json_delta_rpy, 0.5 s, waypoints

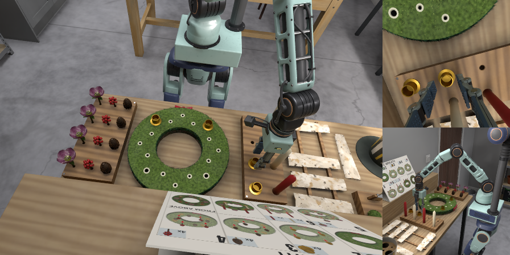R 496 243 57, 0 0 -100, -100 -1 0, 46. Base. Camera 853 7 716, -56 0 -83, -11 99 7

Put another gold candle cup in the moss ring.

{"arm": {"position": {"x": -1.1, "y": -0.5, "z": -21.1}, "rotation": {"roll": 0.1, "pitch": 0.0, "yaw": 0.0}, "grip": 0.34}}
